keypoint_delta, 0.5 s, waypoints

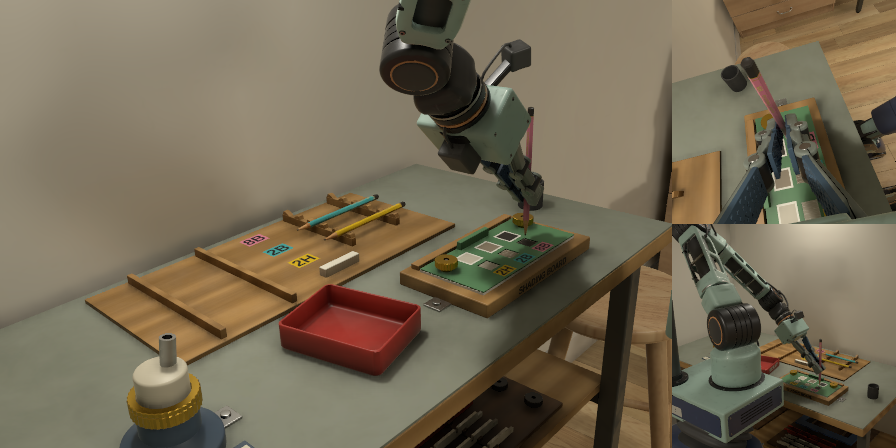R 213 301 796, 51 71 49, 70 0 -72, 7. Base. Camera 396, -2 39 92, 100 6 0

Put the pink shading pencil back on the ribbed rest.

R468454543473534465463534475 B500500500
